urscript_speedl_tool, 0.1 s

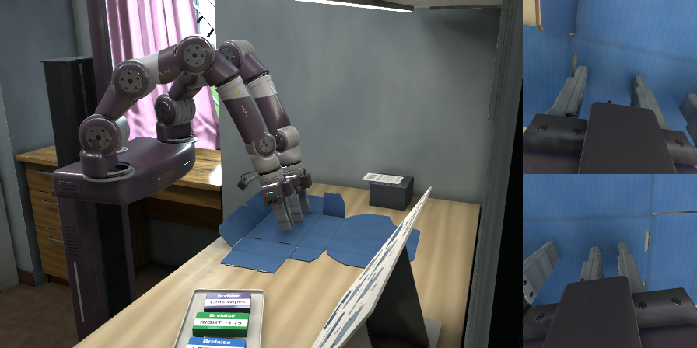R 58 502 1166, 29 95 -8, -25 0 -97, 24. L 107 518 1276, 20 98 -8, -37 0 -93, 60. Base. Camera 535, 0 30 96, 100 2 0

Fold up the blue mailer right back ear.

speedl(in_tool([0.083, 0.203, 0.008, -0.02, -0.16, 0.16]), a=5) # right
rq_move(255) # right
speedl(in_tool([0.000, 0.000, 0.000, 0.00, 0.00, 0.00]), a=5) # left
rq_move(92) # left
set_base([0.000, 0.000, 0.00])
